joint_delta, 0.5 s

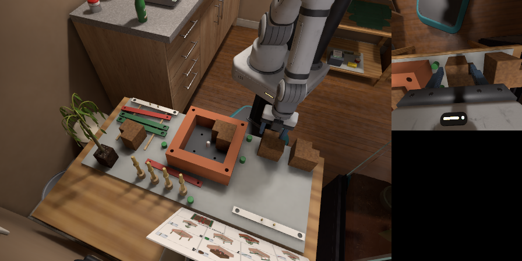R joints -42 24 137 0 19 18, 323 234 89, 0 0 -100, -40 91 0, 66. Torso joints 489. Camera 857 387 797, -39 -42 -82, -72 70 -1

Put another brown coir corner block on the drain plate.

R501500501500499498455
